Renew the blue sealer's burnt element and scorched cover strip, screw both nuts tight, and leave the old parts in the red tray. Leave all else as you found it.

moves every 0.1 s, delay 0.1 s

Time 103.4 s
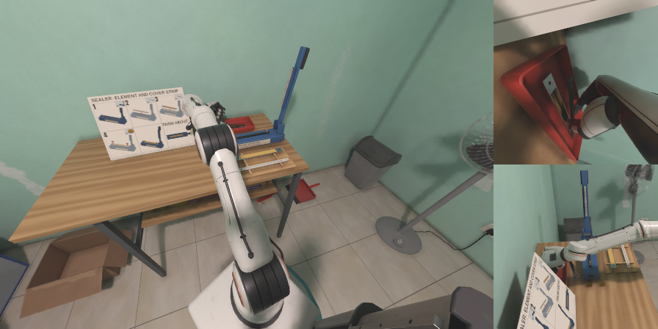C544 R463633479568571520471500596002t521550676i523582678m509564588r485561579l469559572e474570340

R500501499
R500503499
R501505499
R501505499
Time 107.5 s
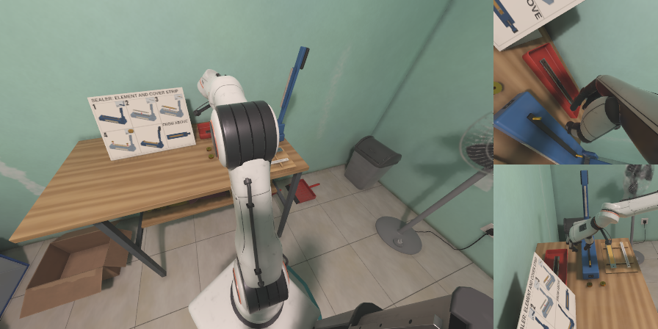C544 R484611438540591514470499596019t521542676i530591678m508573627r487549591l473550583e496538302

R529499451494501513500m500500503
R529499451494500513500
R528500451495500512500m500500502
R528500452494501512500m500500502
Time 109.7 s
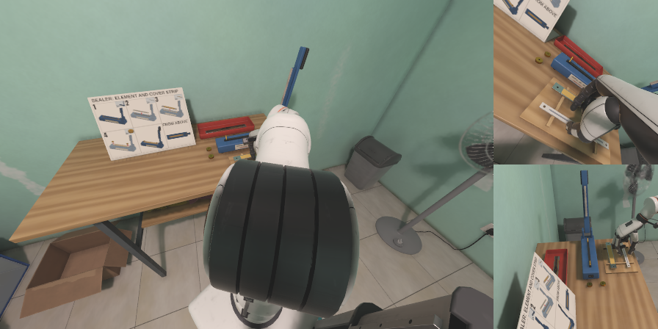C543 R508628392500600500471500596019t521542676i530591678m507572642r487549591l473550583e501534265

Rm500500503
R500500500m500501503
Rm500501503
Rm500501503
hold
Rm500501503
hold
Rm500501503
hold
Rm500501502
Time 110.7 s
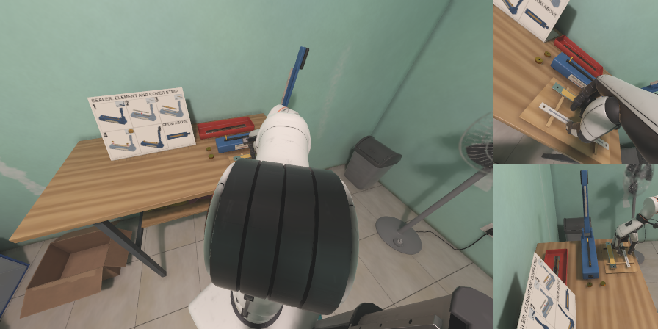C543 R508628392500600500471500596020t521542676i530591678m507575653r487549591l473550583e501534265

Rm500501502
Rm499501502
Rm499501502
Rm500501502
Rm500500502
Rm500500502
Rm500501502
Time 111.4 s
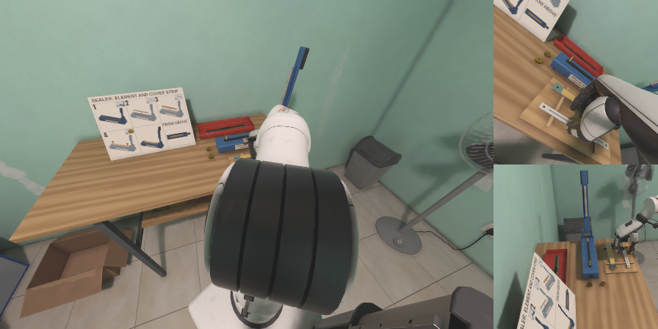C543 R508628392500600500471500596021t521542676i530591678m506577658r487549591l473550583e501534265

Rm500501502
Rm500501502
Rm500501502
Rm500501502
Rm500501502
Rm500501502
Rm500501502
Rm500501502
Rm500501502
Rm500501502
Rm500502503
R502501500m500502503
R504502500m500502503
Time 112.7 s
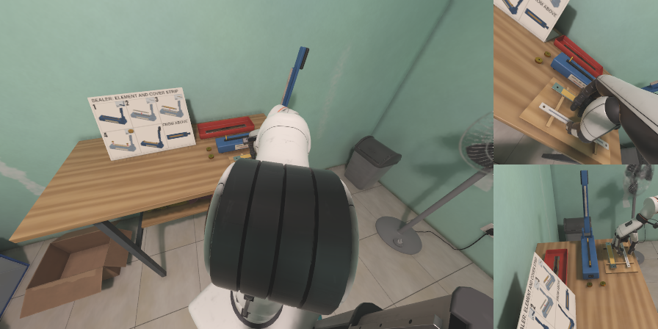C543 R508628392500600500471500596023t521542676i530591678m506581666r487549591l473550583e501534265

R505502501m500502503
R505502501m500502503
R504502501m500502503
R504502500501500500500m500502503
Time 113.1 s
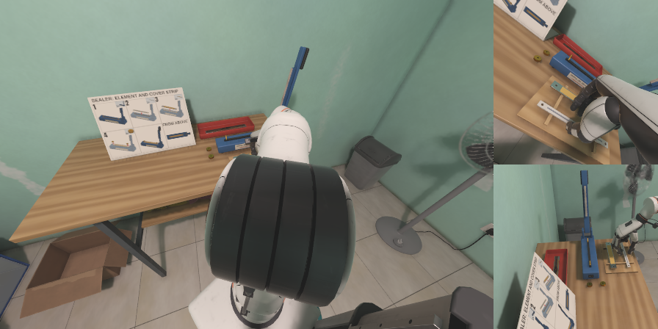C543 R510629393500600500471500596025t521542676i530591678m506584670r487549591l473550583e501534267

R504502500m500502503
R504502501m500502503
R504502501m499503503
R505502501m499503503
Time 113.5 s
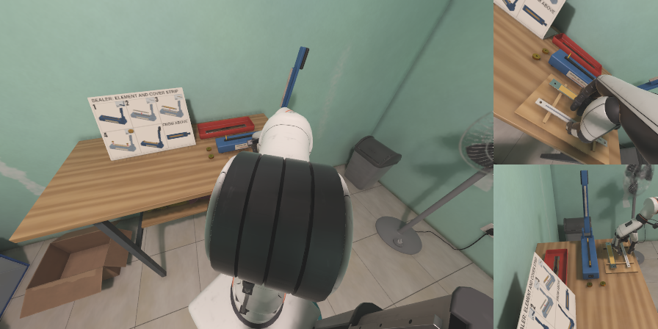C543 R512630393500600501471499596026t521542676i530591678m506587674r487549591l473550583e501534267

R504503500m500503503
R503503500m500503502
R503504500501501500500
R502504500
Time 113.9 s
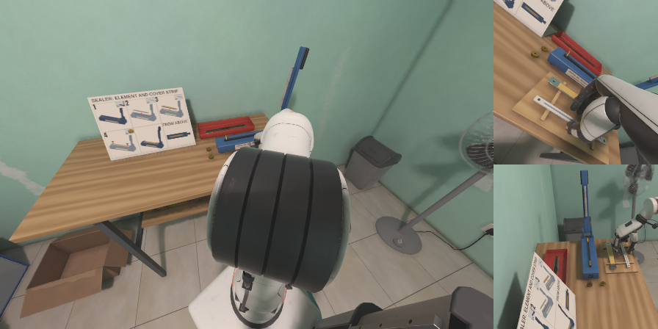C543 R514632393500600501471499596029t521542676i530591678m506591678r487549591l473550583e501534268

R501504500500500500500
R501505500
R500505500
R500504499
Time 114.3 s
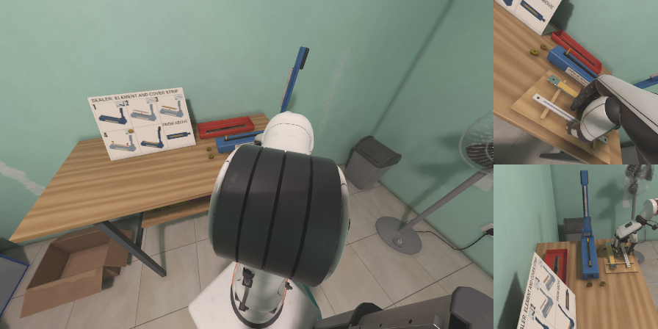C543 R514634393500600501471499596029t521541676i530591678m506592678r487549591l473550583e501534269

R500502499
R500502500
hold
R499501500
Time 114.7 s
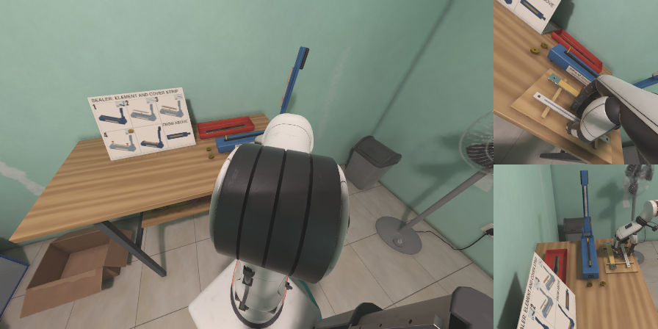C543 R514635393500600501471499596029t521541676i530591678m506592678r487549591l473550583e501534270

R500500500t501500500
Rt501500501
Rt502500501
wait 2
Rt501499500
R499500499
R499499499t500499499
hold
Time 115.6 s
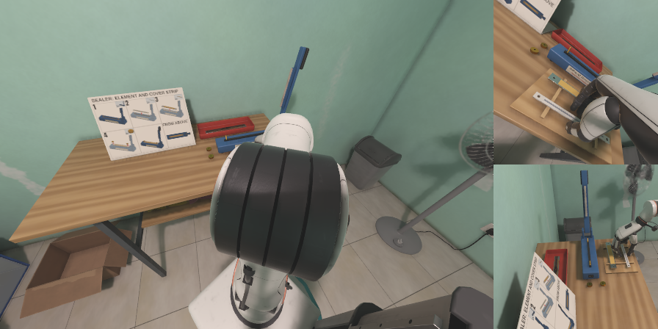C543 R514635393500600501471499596029t522541677i530591678m506592678r487549591l473550583e501534269

hold
R500499500
hold
Rt499501500
Rt498507501i501495500m500495501
Rt499509500m500493499
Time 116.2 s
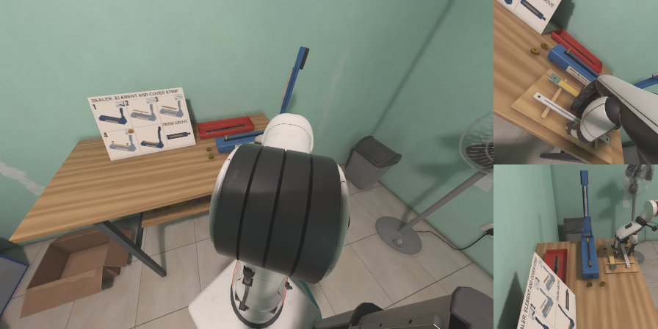C543 R514635393500600501471499596029t521541676i530591678m506592678r487549591l473550583e501534269

Rt500510500i501495500m500492498
Rt502513499i500495500m500492497
Rt502513498i500494499m500492498
Rt502517496i499494499m500492498
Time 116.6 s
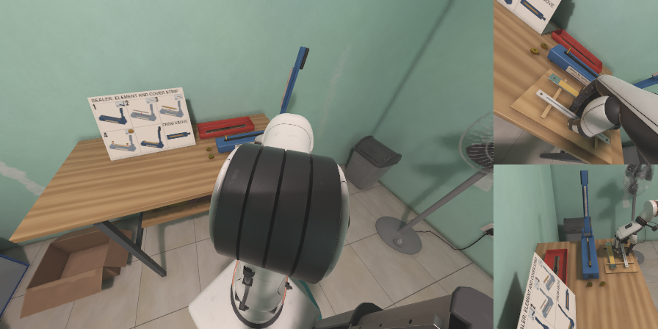C543 R514635393500600501471499596012t521551677i531585678m505584677r487549591l473550583e501534269

Rt502520494i499493498
Rt502520494m501492497
Rt502520494
Rt501521493
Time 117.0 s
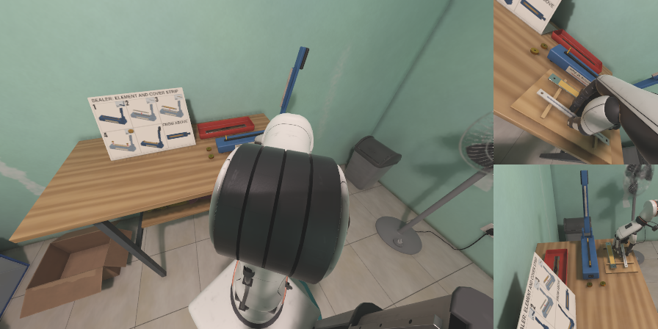C543 R514635393500600501471499596010t521553677i530586679m506584678r487549591l473550583e501534269

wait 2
R500490500
R500478500
R500468501
R498465504
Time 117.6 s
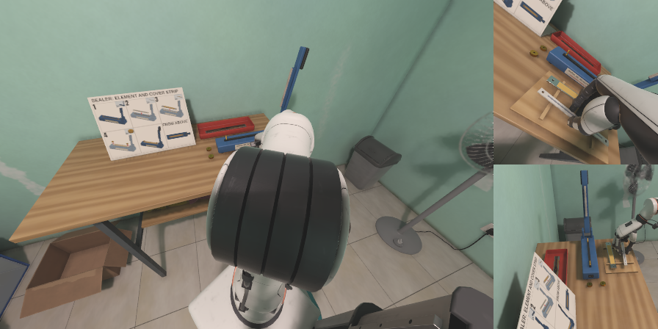C543 R514629393500600502471498596010t521554677i530586679m506584678r487549591l473550583e501534267

R493468515500499500500
R487474526
R483486535499498500500
R481494540
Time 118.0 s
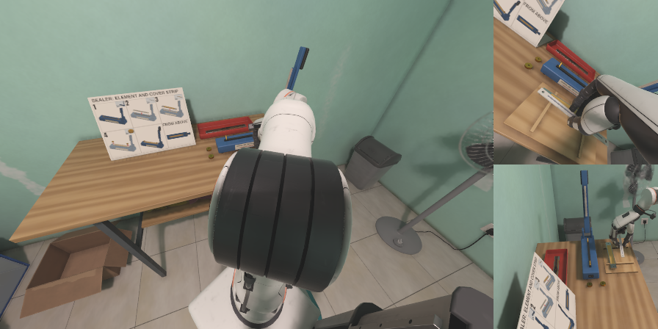C543 R509616404500600501470499595010t521554677i530586679m506584678r487549591l473550583e503534273

R481499541500498501500
R480499541501498501500
R480499541501498500500
R480499541501498500500
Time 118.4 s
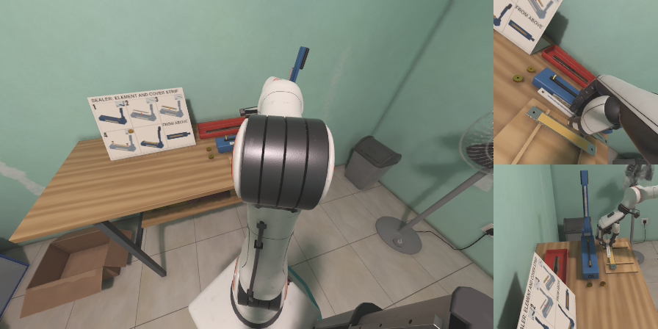C543 R501616421500600499467501594010t521554677i530587679m506584678r487549591l473550583e505535291

R480499542502498500500
R481500540502498500500
R483500534502498501500
R487499526
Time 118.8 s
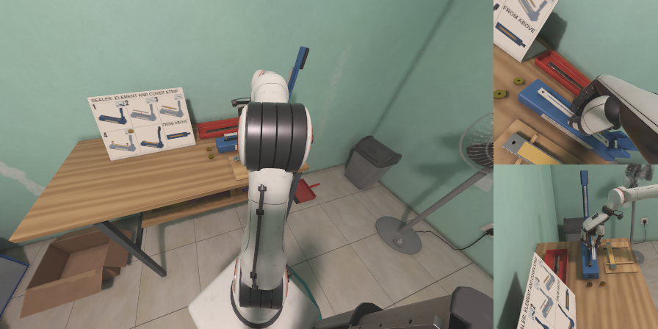C544 R494616437501600499464501593010t521554677i530587679m506584678r487549591l473550583e505539307

R493498514
hold
R501499499501500500500
hold
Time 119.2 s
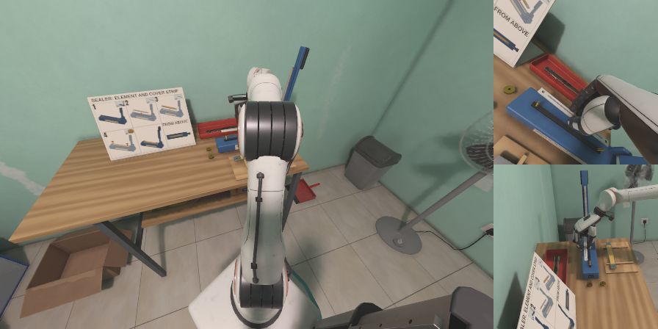C544 R491616442500600500463500593010t521554677i530587679m506584678r487549591l473550583e504541310

hold
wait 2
R500498498
hold
hold
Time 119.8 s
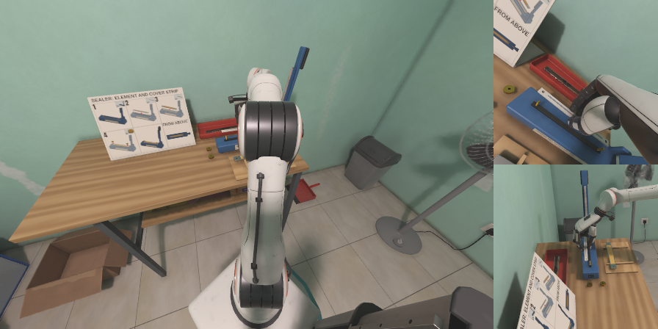C544 R491616442500600500463500593010t521554677i530587679m506584678r487549591l473550583e504541310

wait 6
R501499498
R502500497
R503501496
R503501495501499499500
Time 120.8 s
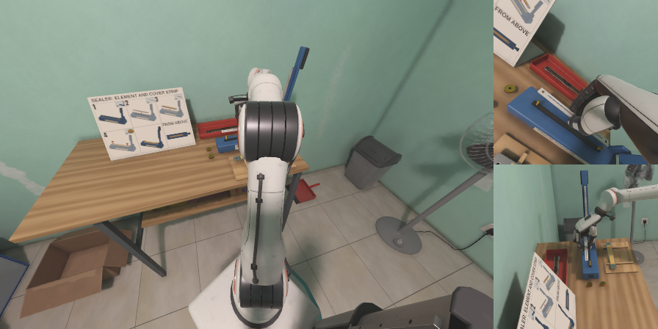C544 R492616441500600500463500593010t521554677i530587679m506584678r487549591l473550583e504540309

R503500495
R503500496
R503502496
R503502496500499500500
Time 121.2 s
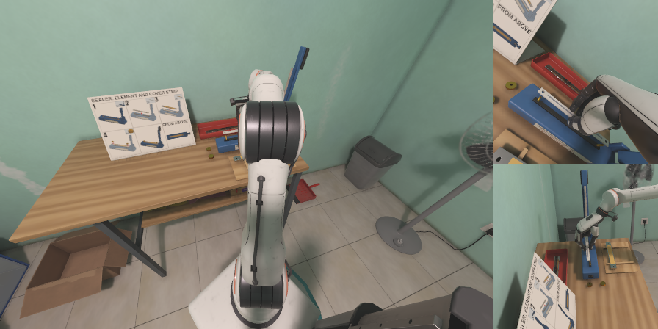C544 R493617440501600501463500593010t521554677i530587679m506584678r487549591l473550583e505540308

R502501496500499499500
R502501496
R501502497
R501502498
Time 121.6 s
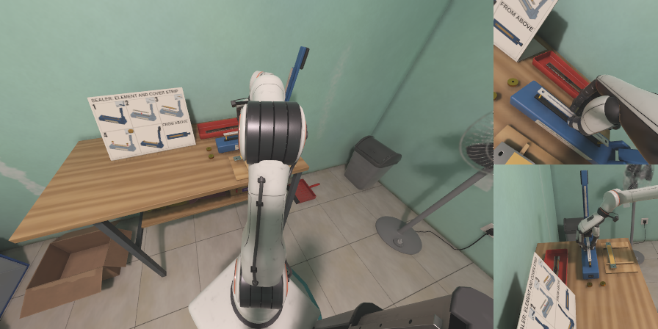C544 R494618439502600501462500592010t521554677i530587679m506584678r487549591l473550583e505539307

R500503499
R500503499
R500504499
R500504499
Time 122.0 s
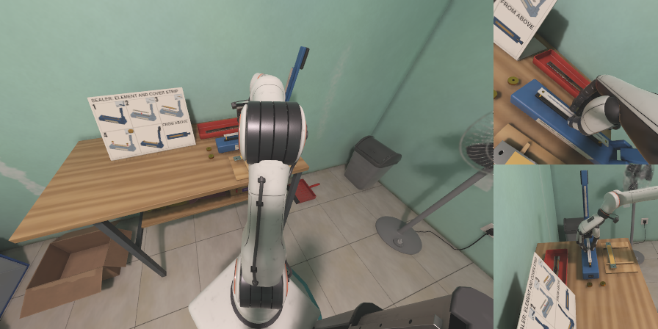C544 R494620439502600501462500592010t521554677i530587679m506584678r487549591l473550583e505539307

R500504499
R500503499
R500504499
R500504499
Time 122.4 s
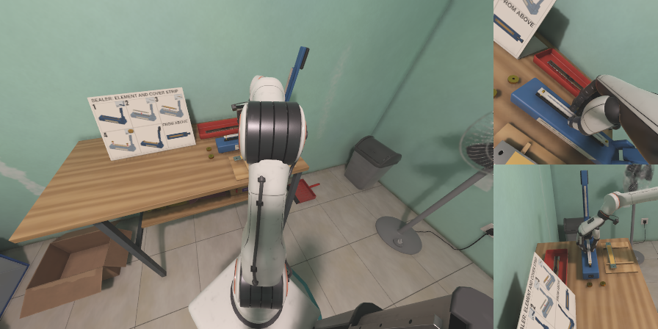C544 R494622439502600501462500592010t521554677i530587679m506584678r487549591l473550583e505540307

R500504499
R500504499
R500504499
R500504499
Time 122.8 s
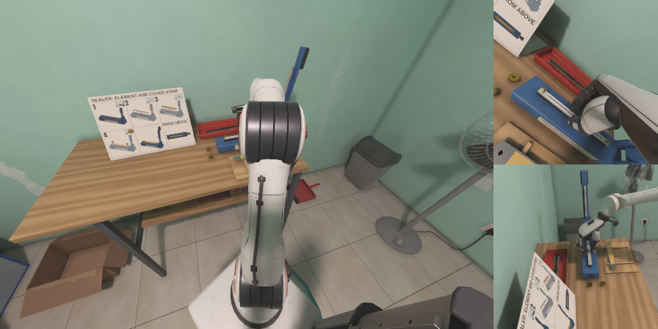C544 R494624439502600501462500592010t521554677i530587679m506584678r487549591l473550583e505540308

R500503499
hold
hold
Rt503491500i500505500m500505499l500500501
Rt506494499i499505500
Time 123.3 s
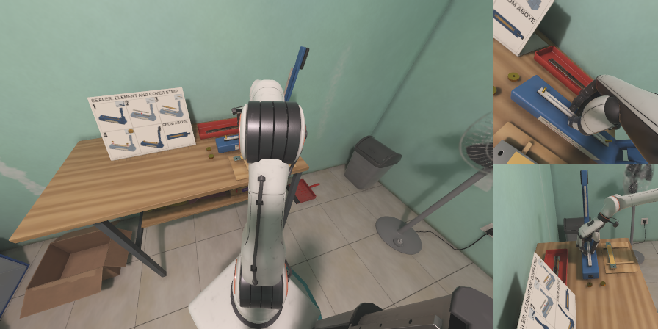C544 R494625439502600501462500592011t521554677i530587679m506585678r487549591l472550583e505540308

Rt509495498i499505500m501505499
Rt503490500i499505500m500507501
Rt496486501i500505500m500507501
Rt493488501i501506500m499504501
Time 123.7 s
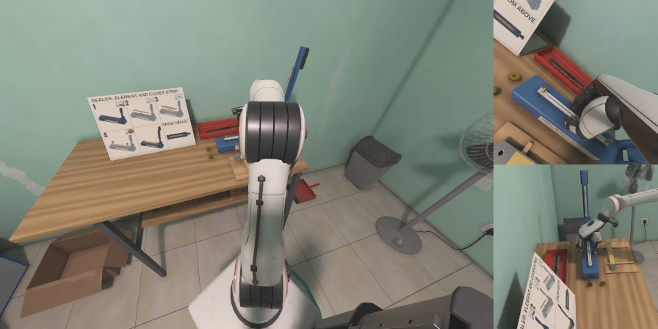C544 R494625439502600501462500592028t528543676i529592678m506593678r487549591l471550583e505540308

Ri503507501
Rt497497500i504507501
Ri503503501
Rt499500500i500498501
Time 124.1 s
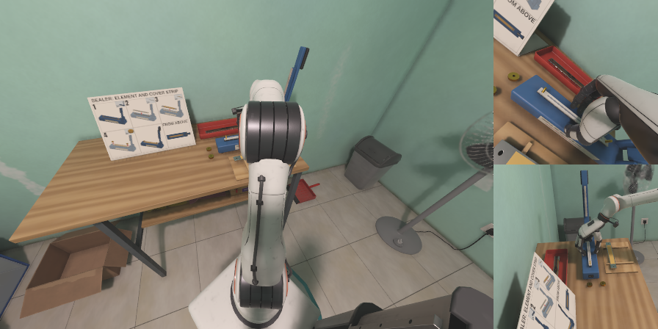C544 R494625439502600501462500592042t522534677i533599679m505595678r487549591l471550583e505540308

Ri498495500
Ri497495500
R500498499i497493499
R500487498i497494499
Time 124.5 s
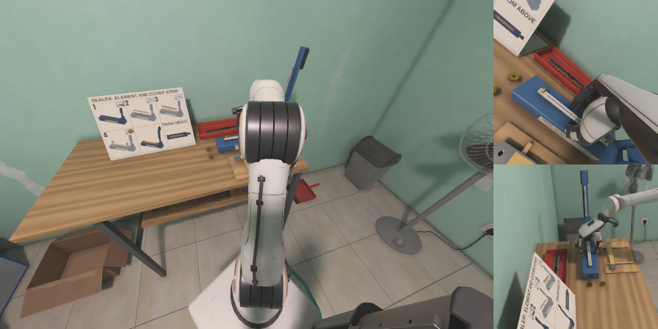C544 R494625439502600501462500592040t521534677i531595679m505595678r487549591l471550583e505540308

R501475494i499498499
R506474478500502500500t500501500i500504500m500501500
R511483461500504501500t500502500i501505500
R514493450500505501500i501504500
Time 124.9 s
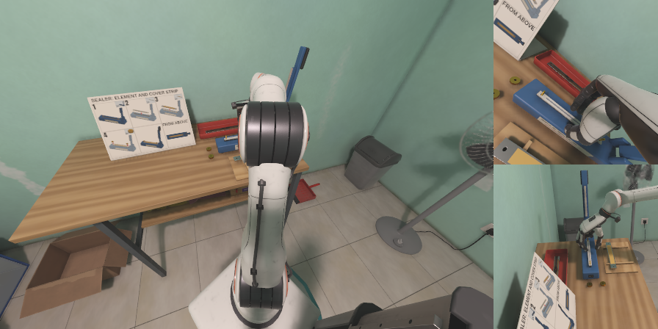C544 R496617432502600501464500593039t521534677i529594679m505596678r487549591l471550583e505536297

R514502449499505501500
R511514459498503501500m501501500
R508524471498502500500
R504529485498501500500
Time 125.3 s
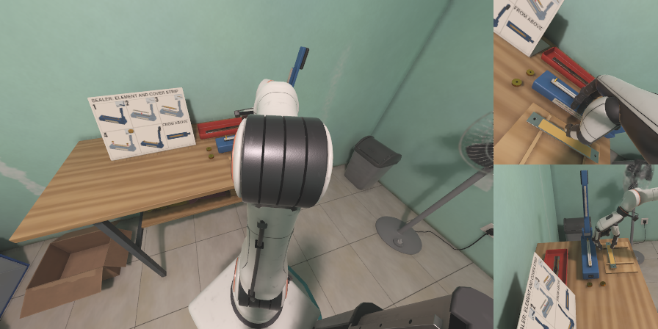C543 R501619414500600501470499595040t522536677i530596678m506597678r487549591l471550583e504534282

R502526495
R501516500
R500505500
hold
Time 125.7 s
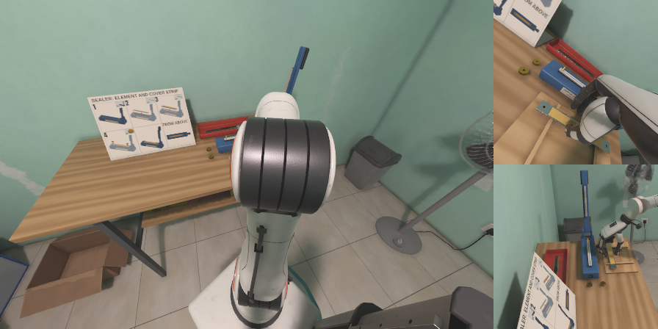C543 R502628411500600500470500595040t522536677i530596678m506597678r487549591l471550583e504534283

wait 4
R499500500
hold
hold
hold
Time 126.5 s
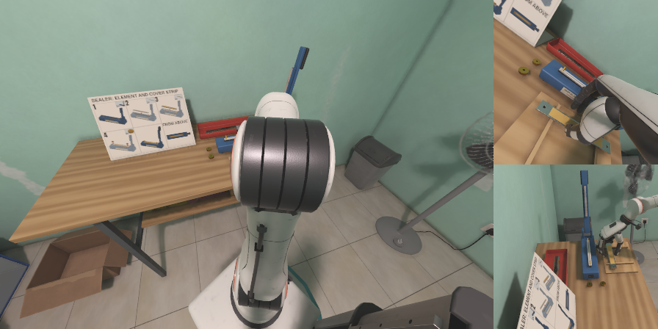C543 R502629412500600500470500595040t522536677i530596678m506597678r487549591l471550583e504534283

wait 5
R508502500501501500500
R515505501
R516509502501501501500
R513511502501501500500
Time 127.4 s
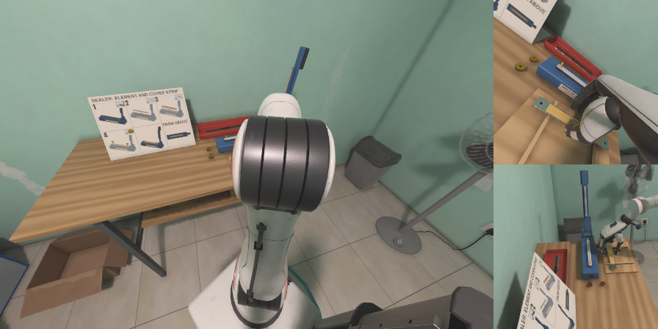C543 R506631412499600501471499596040t522536677i530596678m506597678r487549591l471550583e505534284

R508511500
R502509499
hold
hold
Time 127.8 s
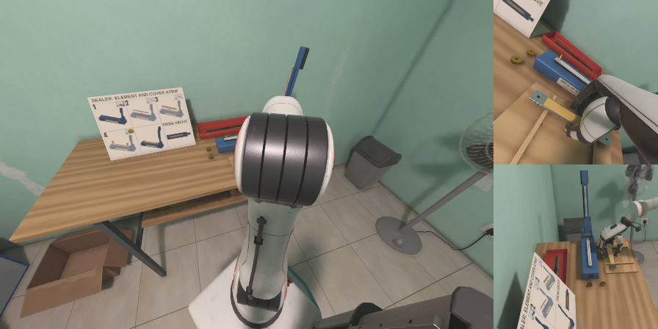C543 R508635412500600501472499596040t522536677i530596678m506597678r487549591l471550583e505534286

hold
R500500500
Rt500511500i500495501m499494500
Rt498511500i501495500
Rt498512499i501495500m499493500
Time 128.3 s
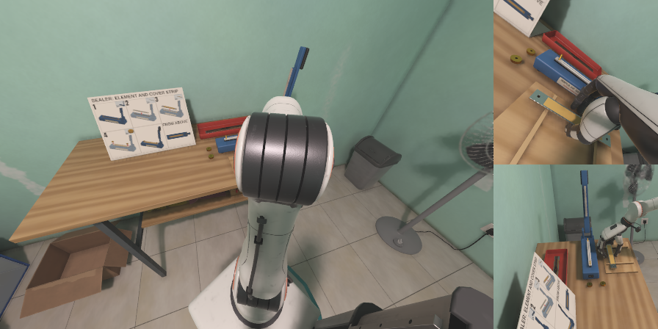C543 R508635412500600502472499596031t521541677i530594679m505594678r487549591l471550583e505534286

Rt499514498i501493499m500493499
Rt499517497i501495500m500492498
Rt499519496i501495500m501492498
Rt499521495i500493499
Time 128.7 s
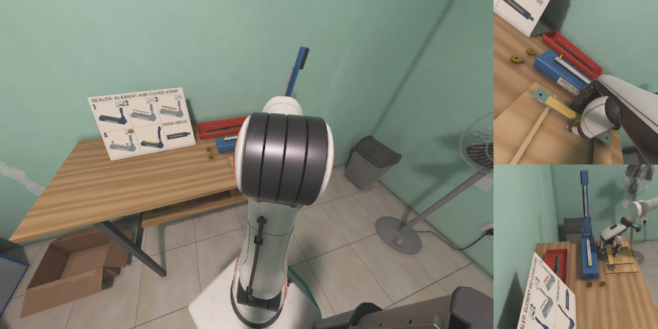C543 R508635412500600502472498596025t520546678i532592680m505592679r487549591l471550583e505534286

hold
Rt499521495m500491497
Rt500520495
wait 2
R500490499
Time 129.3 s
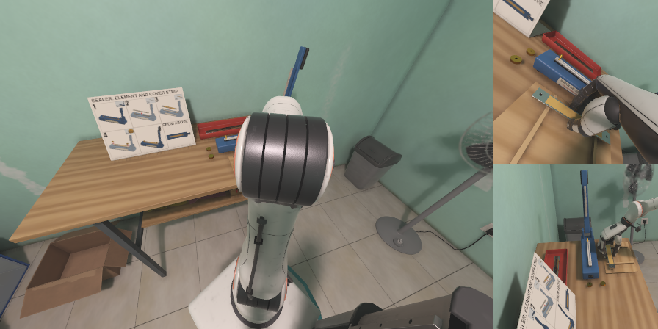C543 R508635412500600502472498596025t519547679i532593680m505593680r487549591l471550583e505534286

R499478500
R499467501
R497464504
R492467513
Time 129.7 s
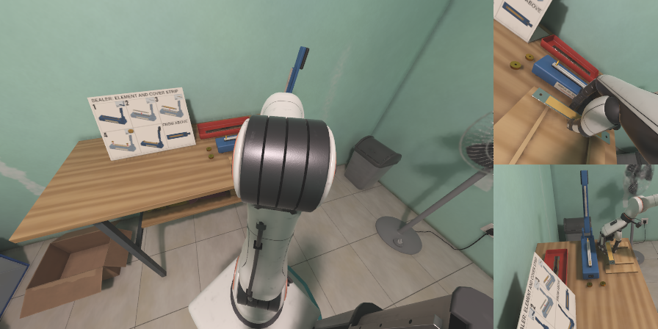C543 R508625413500600502472498596025t519547679i532593680m505593680r487549591l471550583e504534283

R486474524
R481486533499499500500
R478494538
R477498540500499500500
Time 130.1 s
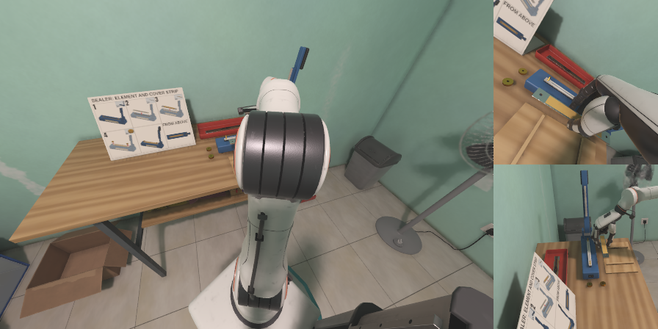C543 R502616424500600500471500596025t519547679i532593680m505593680r487549591l471550583e505536294

R477499539
R480500533
R485499525501500500500
R492498513
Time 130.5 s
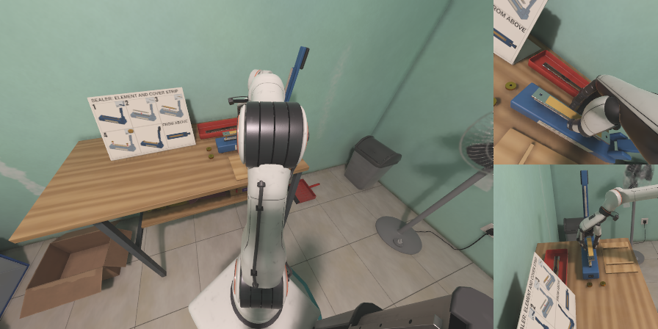C544 R492616441501600499470501595025t519547679i532593680m505593680r487549591l471550583e504540308

R497499503
hold
hold
hold
